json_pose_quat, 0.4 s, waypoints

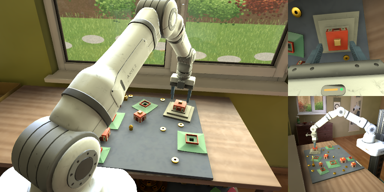R 673 -279 102, 0 0 -100, -27 -96 0, 68. Base. Camera -159 -167 600, 86 7 -51, 10 -99 2
{"arm": {"position": [0.673, -0.279, 0.102], "rotation": [0.002, -0.991, 0.137, -0.001], "gripper": 0.068}, "base": [0.000, 0.000, 0.000]}

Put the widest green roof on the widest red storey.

{"arm": {"position": [0.631, -0.146, 0.126], "rotation": [0.002, -0.995, 0.104, 0.002], "gripper": 0.071}}
